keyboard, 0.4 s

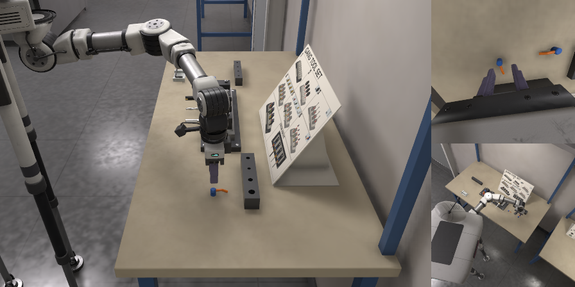R -9 680 826, -1 100 1, -7 -1 100, 36. Base. Camera 1610, 0 57 82, 100 0 0

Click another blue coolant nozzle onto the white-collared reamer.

> a1 f18 s8
